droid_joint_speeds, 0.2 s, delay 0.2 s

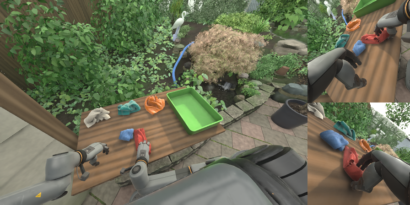R joints 7 23 -80 95 -41 -91 111, 365 -35 29, 27 -12 -96, 88 -39 29, 47, tips 17 15 123, 26 79 124, 6 78 124, -15 79 121. L joints 44 88 -97 134 9 -29 61, 374 191 125, -6 6 -100, -76 64 9, 44, tips 17 -16 123, 26 -77 125, 6 -77 125, -15 -77 121. Torso joints 771. Base. Camera 125 -26 745, 64 -23 -73, -33 -94 0

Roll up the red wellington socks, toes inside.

[0.00, -0.01, 0.00, 0.00, 0.00, -0.01, 0.00, 0.51, 0.000, 0.000, 0.000, 0.000, 0.000, 0.000, 0.000, 0.000, 0.000, 0.000, 0.000, 0.000, 0.00, 0.00, 0.00, 0.00, 0.00, 0.00, 0.00, 0.54, 0.000, 0.000, 0.000, 0.000, 0.000, 0.000, 0.000, 0.000, 0.000, 0.000, 0.000, 0.000, 0.000, 0.000, 0.000, 0.00]
